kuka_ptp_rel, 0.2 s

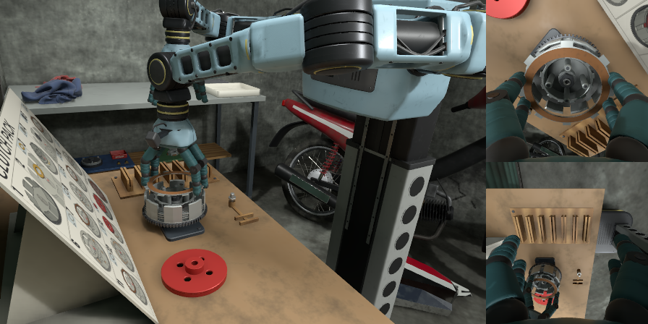R joints 83 74 -73 123 -86 99 49, 394 -283 209, 0 1 -100, -100 -1 0, 112, tips 19 -66 131, 19 66 131, -19 66 131, -19 -66 131. L joints 92 0 -107 69 -82 75 22, 484 -53 88, 0 1 -100, 70 -71 -1, 98, tips 19 57 132, 19 -58 132, -19 -58 133, -19 57 133. Torso joints 701. Base. Camera 689 562 391, -47 -80 -37, -87 49 6

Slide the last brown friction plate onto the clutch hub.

L: PTP_REL {A1 -0.53, A2 0.02, A3 -0.46, A4 0.17, A5 -0.62, A6 -0.75, A7 0.39}
L: GRIP(83.4)
